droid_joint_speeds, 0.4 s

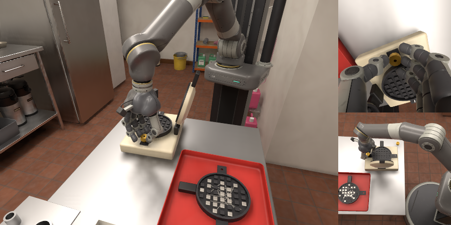R joints -1 44 -3 77 -20 69 71, 714 -25 87, 0 -5 -100, -2 -100 5, 23, tips 0 -23 176, 30 17 177, 0 23 179, -30 16 177. Torso joints 673. Base. Camera 1097 369 497, -69 -51 -51, -60 80 0

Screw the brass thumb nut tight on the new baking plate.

[-0.27, 0.11, -0.50, -0.14, 0.39, 0.22, 1.79, 0.94, 0.000, 0.001, 0.001, 0.000, 0.003, 0.000, 0.000, 0.000, 0.000, 0.000, 0.000, 0.000, 0.000, 0.000, 0.000, 0.000]
